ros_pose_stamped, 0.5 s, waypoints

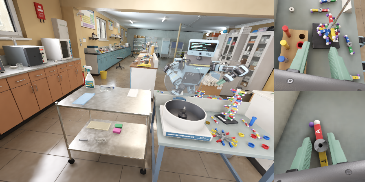R 655 -404 22, 32 -58 -75, -88 -48 -1, 30. L 572 91 251, -13 -66 -74, -98 18 1, 36. Base. Camera 1831 -689 618, -91 -7 -40, -11 99 6
right_pose: {position: {x: 0.6545, y: -0.4037, z: 0.0220}, orientation: {x: 0.803, y: -0.479, z: 0.307, w: 0.177}}
right_gripper: {position: 0.0305}
left_pose: {position: {x: 0.5721, y: 0.0911, z: 0.2514}, orientation: {x: 0.599, y: -0.716, z: 0.227, w: 0.279}}
left_gripper: {position: 0.0359}
base: {forward: 0.0000, left: 0.0000, turn_left: 0.000}

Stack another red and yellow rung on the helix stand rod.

right_pose: {position: {x: 0.6531, y: -0.4017, z: 0.0376}, orientation: {x: 0.803, y: -0.479, z: 0.307, w: 0.177}}
right_gripper: {position: 0.0000}
